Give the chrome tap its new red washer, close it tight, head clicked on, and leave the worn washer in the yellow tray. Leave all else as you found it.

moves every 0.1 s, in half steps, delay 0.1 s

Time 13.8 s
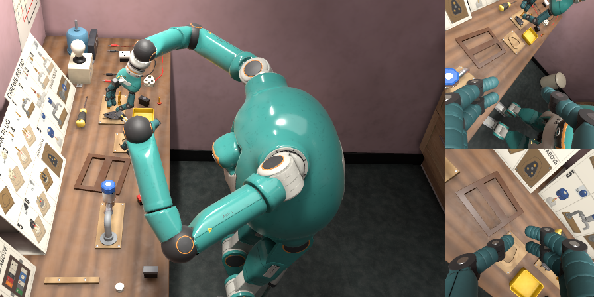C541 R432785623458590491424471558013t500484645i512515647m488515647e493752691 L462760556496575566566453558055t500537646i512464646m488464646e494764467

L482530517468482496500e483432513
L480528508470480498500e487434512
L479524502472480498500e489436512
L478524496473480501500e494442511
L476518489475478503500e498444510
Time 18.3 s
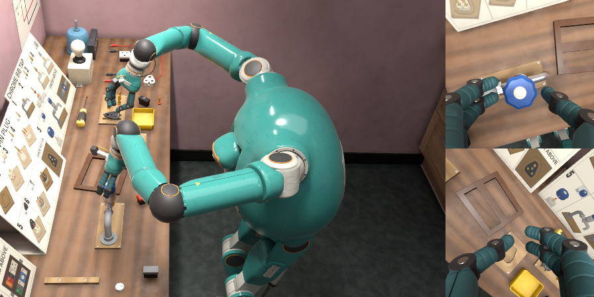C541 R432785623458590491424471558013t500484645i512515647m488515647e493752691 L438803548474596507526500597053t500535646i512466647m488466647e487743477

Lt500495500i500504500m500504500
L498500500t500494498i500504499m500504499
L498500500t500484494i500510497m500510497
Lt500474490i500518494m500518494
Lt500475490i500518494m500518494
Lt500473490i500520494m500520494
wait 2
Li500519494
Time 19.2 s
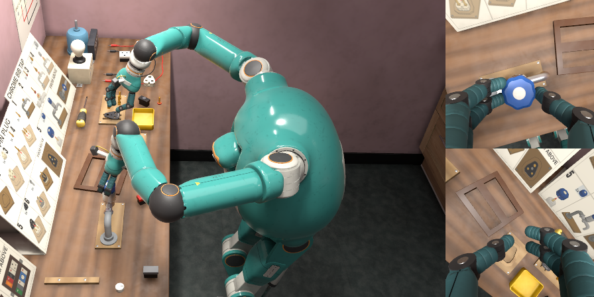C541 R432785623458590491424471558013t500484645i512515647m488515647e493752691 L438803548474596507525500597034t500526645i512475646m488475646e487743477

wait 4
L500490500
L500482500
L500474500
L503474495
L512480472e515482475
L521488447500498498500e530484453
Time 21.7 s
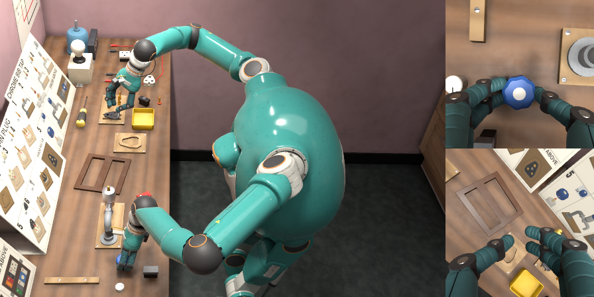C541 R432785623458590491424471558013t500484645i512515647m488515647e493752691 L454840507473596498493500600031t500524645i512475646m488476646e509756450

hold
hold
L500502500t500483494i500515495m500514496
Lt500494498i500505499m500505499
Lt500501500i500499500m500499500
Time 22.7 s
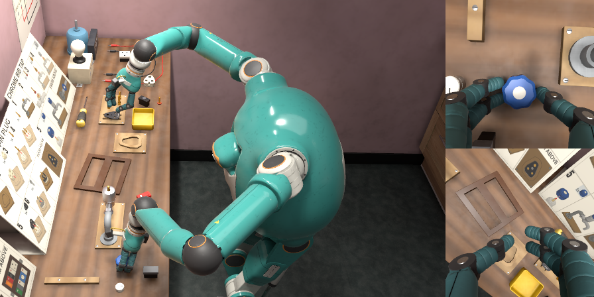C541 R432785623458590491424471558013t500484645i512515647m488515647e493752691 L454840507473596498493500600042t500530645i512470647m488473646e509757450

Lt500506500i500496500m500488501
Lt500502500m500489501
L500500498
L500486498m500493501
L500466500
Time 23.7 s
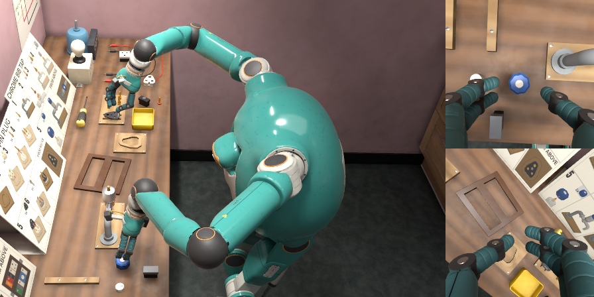C541 R432785623458590491424471558013t500484645i512515647m488515647e493752691 L454817507473596498493500600054t500536645i512466647m488464647e512744448

L491408533500502500500
L484428556501512504500
L476444577502522511500
L475466591501524513500
L474482595501524513500
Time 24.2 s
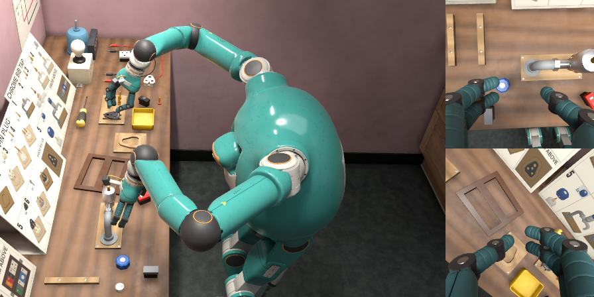C541 R432785623458590491424471558013t500484645i512515647m488515647e493752691 L449799523467594502506500600054t500536645i512466647m488465647e504739456

L472488598501524513500e446500554
L472492596502522511500
L472512578500516508500
L470532557501512506500
L473550531501508504500
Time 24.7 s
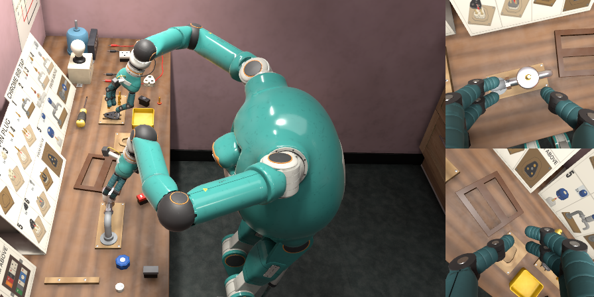C541 R432785623458590491424471558013t500484645i512515647m488515647e493752691 L441801546460591509524501597054t500536645i512466647m488465647e491742470

L479554514
L487546503
L496532499
L500516500
L502506500
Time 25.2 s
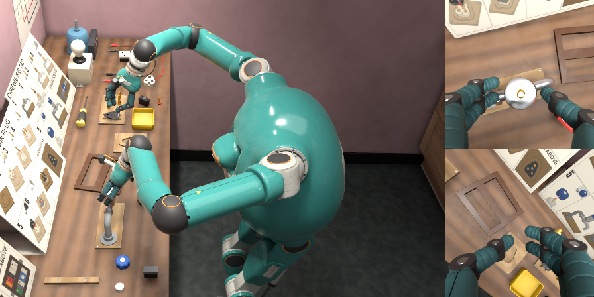C541 R432785623458590491424471558013t500484645i512515647m488515647e493752691 L438811548459591510525500597054t500536645i512466647m488465647e489748472

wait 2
Lt500496500i500504500m500505500
Lt500488500i500512500m500512500
Lt500488500i500512500m500512500
Lt500492500i500507500m500508500
Lt500497499i500503499m500504499
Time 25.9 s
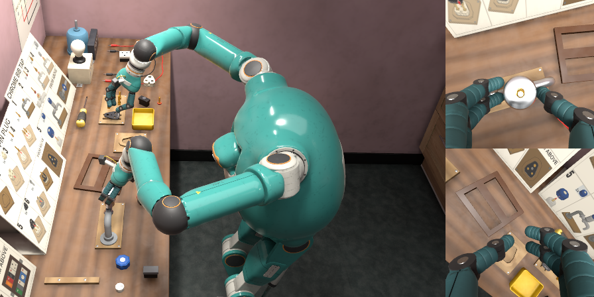C541 R432785623458590491424471558013t500484645i512515647m488515647e493752691 L438811548459591511525500597036t500527646i512474647m488474647e489748472

Lt500492497i500506498m500506498
Lt500487496i500510497m500510497
Lt500487496
Lt500487496i500510497m500511497
hold
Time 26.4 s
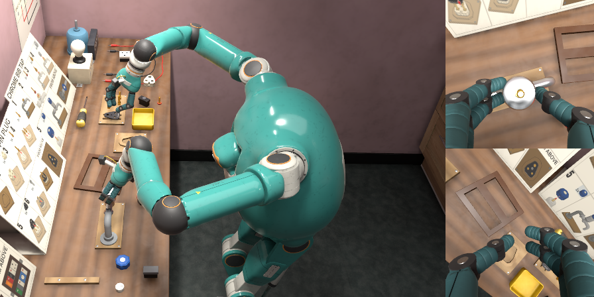C541 R432785623458590491424471558013t500484645i512515647m488515647e493752691 L438811548459591511525500597034t500526645i512475646m488475647e489748472

hold
L500486500
L500470500
L500450500
L506436499
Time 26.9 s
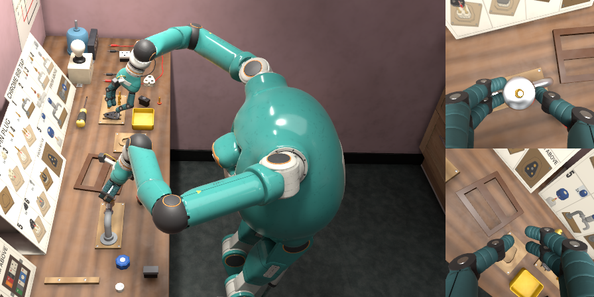C541 R432785623458590491424471558013t500484645i512515647m488515647e493752691 L438807548459591510525500597034t500526645i512475646m488475647e489745472

L530440502
L558462504
L572506507500502500500e511490488
L572544507500504500500
L564574505500506498500
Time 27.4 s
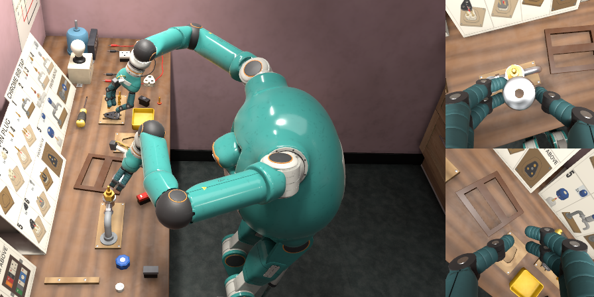C541 R432784623458590491424471558013t500484645i512515647m488515647e493752691 L451799548459590511526500597034t500526645i512475646m488475647e492741469

L556588503500508498500
L548592504500508500500
L540594504500508500500
L528594502
L516592501e501558506
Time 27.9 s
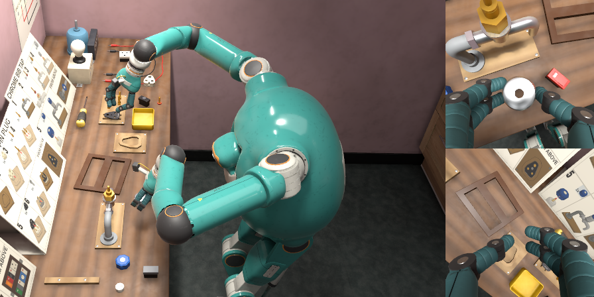C541 R432785623458590491424471558013t500484645i512515647m488515647e493752691 L464823550460591514533500595034t500526645i512475646m488475647e492757468

L506574499
L502550500
L500530498
L500522498
L500512500
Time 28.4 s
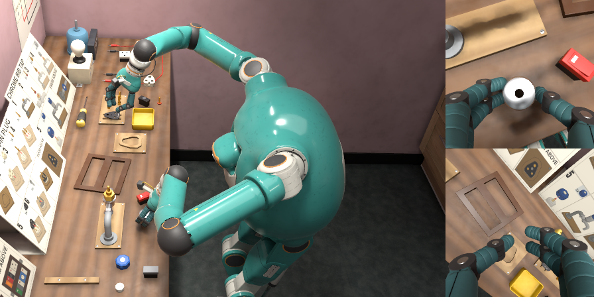C541 R432785623458590491424471558013t500484645i512515647m488515647e493752691 L466838549460591514533500595034t500526645i512475646m488475647e493766469

hold
hold
hold
L500500500
hold
hold
hold
L500500500
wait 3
Li500509498
Lt500494499i500504499m500505499
Lt500501500i500499500m500499500
Lt500502500i500498500m500498500
Lt500503500i500497500m500497500
Lt500503500i500496500m500496500
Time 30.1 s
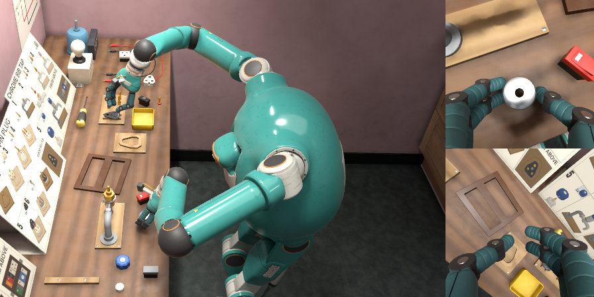C541 R432785623458590491424471558013t500484645i512515647m488515647e493752691 L466839549460591514533500595038t500528645i512473646m488473647e493766469

Lt500505500i500495500m500494500
hold
Li500497500m500497500
hold
hold
L500492500
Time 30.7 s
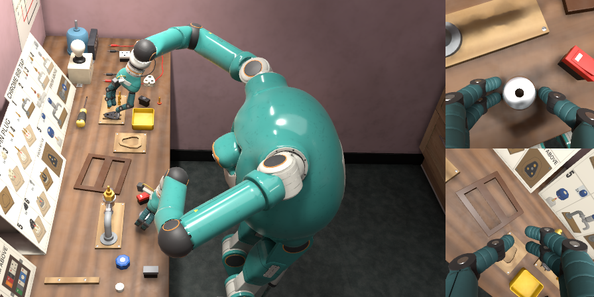C541 R432785623458590491424471558013t500484645i512515647m488515647e493752691 L466839549460591514533500595048t500533645i512468646m488468647e493766469

L500478502
L500456502498504500500
L500436500495512495500
L498422500491520492500
L498418500490526488500
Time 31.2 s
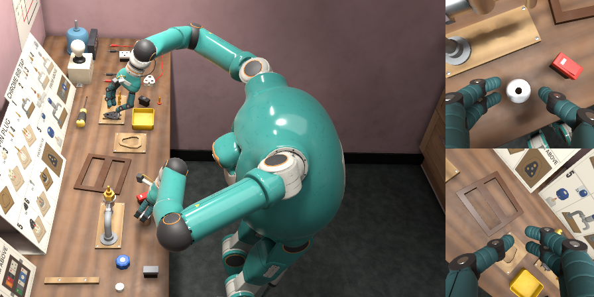C541 R432785623458590491424471558013t500484645i512515647m488515647e493752691 L466826550464592514540502591048t500533645i512468646m488468647e492756468

L498420500489528485500
L496422501489530485500
L489428502488530487500
L482436500488530487500e497448516
L472446498489530485500
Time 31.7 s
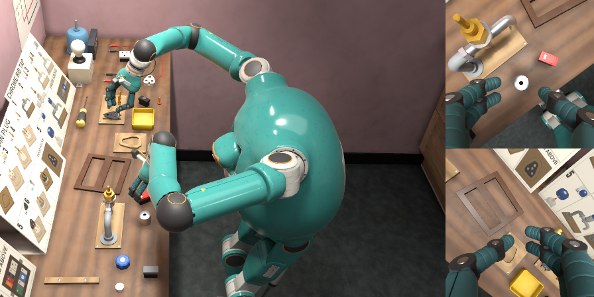C541 R432785623458590491424471558013t500484645i512515647m488515647e493752691 L464806549479597512564505576048t500533645i512468646m488468647e492739470

L460456498489530485500
L444470497488532487500
L429482496488532487500
L423492496488530487500
L423498496488528487500
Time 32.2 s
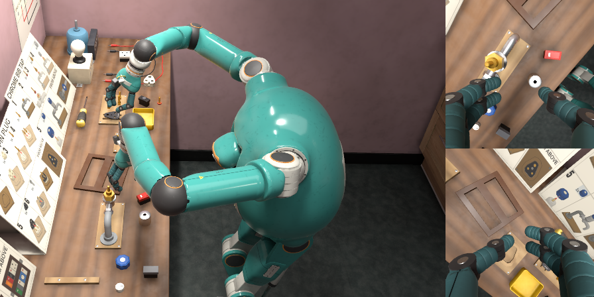C541 R432785623458590491424471558013t500484645i512515647m488515647e493752691 L448798548494600505584502555048t500533645i512468646m488468647e487736479

L436500495489524492500
L454498497493516494500
L474498499496508497500
L490500500498504500500
hold
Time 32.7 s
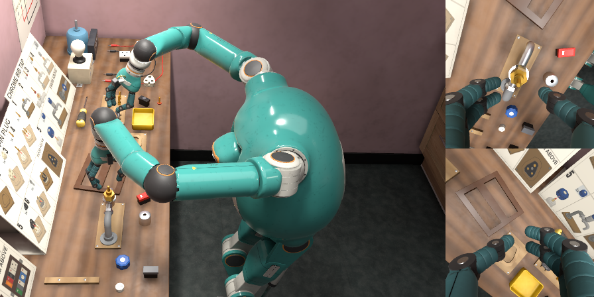C541 R432785623458590491424471558013t500484645i512515647m488515647e493752691 L437798548501600500590499543048t500533645i512468646m488468647e483738488

hold
L500500498500524502500t500497500i500503500m500503500
L500500498500548500500
L500500500500558500500m500503500
L500502500500554500500t500496499i500503499m500504499
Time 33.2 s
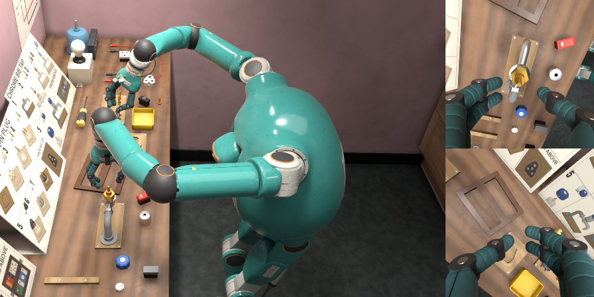C541 R432785623458590491424471558013t500484645i512515647m488515647e493752691 L437798548500600500599500515043t500531645i512470646m488470647e483738488

L500504500500538500500t500500501i500501500m500501500
L500510500500524500500
L500516500500522500500t500501501
L500524500500526500500
L498528500500530500500
